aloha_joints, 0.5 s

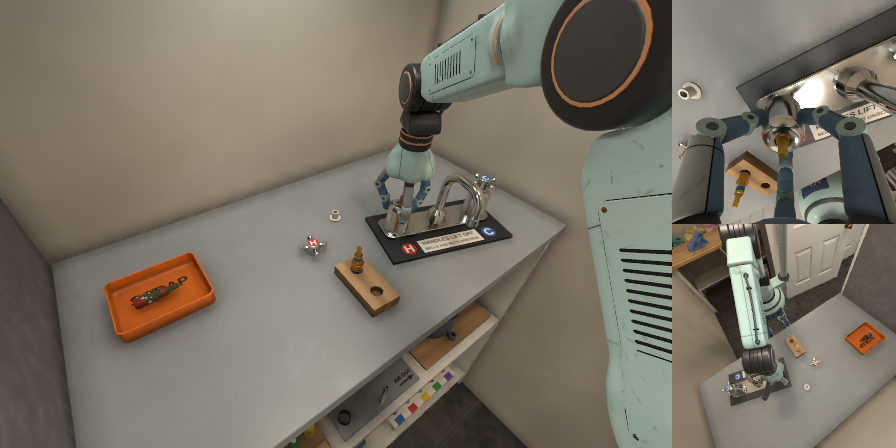R joints 25 24 85 5 62 136, 478 -222 67, 0 0 -100, -95 -30 0, 42, tips 0 -30 146, 25 12 146, -24 17 146. Torso joints 166. Base. Camera 122 237 490, 60 -48 -64, -59 -80 5
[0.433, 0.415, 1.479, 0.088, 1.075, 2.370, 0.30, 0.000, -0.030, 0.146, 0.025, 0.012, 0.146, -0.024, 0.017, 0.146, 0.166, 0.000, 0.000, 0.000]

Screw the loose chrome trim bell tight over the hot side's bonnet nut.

[0.439, 0.392, 1.456, 0.095, 1.120, 2.373, 0.36, 0.000, -0.034, 0.147, 0.029, 0.014, 0.146, -0.027, 0.018, 0.146, 0.166, 0.000, 0.000, 0.000]
